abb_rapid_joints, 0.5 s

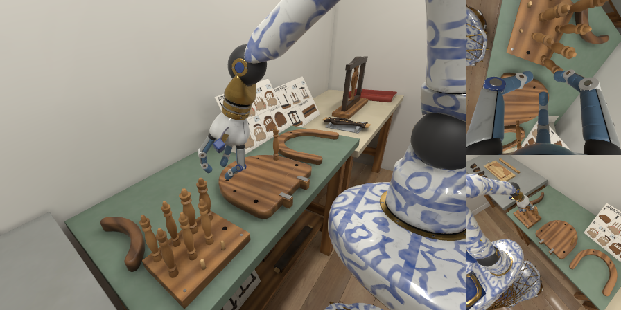R joints -60 11 -37 121 13 30 17, 460 191 235, 31 13 -94, 95 -8 30, 40, tips 0 -28 146, 24 14 147, -24 14 147. Torso joints 568. Base. Camera 85 533 537, 61 -64 -47, -75 -65 -9
MoveAbsJ [-59.8,11.4,-37.2,121.4,13.2,30.4,17.5], vmax, fine, tool0;
g_MoveTo 40.1;
Set_thumb [0.0,-27.9,146.4];
Set_index [24.2,14.2,147.0];
Set_middle [-24.5,14.0,146.8];
Set_torso [568.3];
Set_base [0.0,0.0,0.0];

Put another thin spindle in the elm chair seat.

MoveAbsJ [-63.3,12.5,-34.3,119.9,14.4,30.3,22.8], vmax, fine, tool0;
g_MoveTo 40.2;
Set_thumb [0.0,-28.4,147.1];
Set_index [24.3,14.3,147.0];
Set_middle [-24.6,14.0,146.8];
